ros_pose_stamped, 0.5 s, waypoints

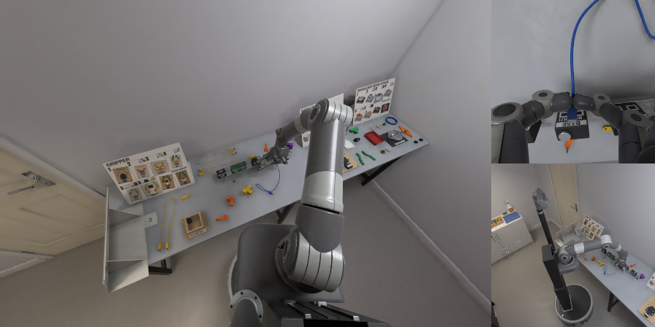R 657 -24 98, 1 0 -100, -25 97 0, 0, tips 0 -14 157, 30 125 157, 0 9 159, -30 123 158. Base. Camera 11 159 1044, 56 2 -83, 4 -100 0
pose: {position: {x: 0.6567, y: -0.0242, z: 0.0975}, orientation: {x: -0.125, y: 0.992, z: -0.002, w: 0.002}}
gripper: {position: 0.0000}
thumb: {thumb_x: 0.0000, thumb_y: -0.0136, thumb_z: 0.1573}
index: {index_x: 0.0303, index_y: 0.1248, index_z: 0.1567}
middle: {middle_x: 0.0000, middle_y: 0.0093, middle_z: 0.1589}
ring: {ring_x: -0.0303, ring_y: 0.1235, ring_z: 0.1581}
base: {forward: 0.0000, left: 0.0000, turn_left: 0.000}

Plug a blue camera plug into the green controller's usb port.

pose: {position: {x: 0.6126, y: 0.0858, z: 0.0829}, orientation: {x: -0.202, y: 0.979, z: -0.002, w: -0.005}}
thumb: {thumb_x: 0.0000, thumb_y: -0.0111, thumb_z: 0.1552}
index: {index_x: 0.0303, index_y: 0.1257, index_z: 0.1558}
middle: {middle_x: 0.0000, middle_y: 0.0056, middle_z: 0.1571}
ring: {ring_x: -0.0303, ring_y: 0.1251, ring_z: 0.1573}
base: {forward: -0.0001, left: 0.0000, turn_left: 0.000}
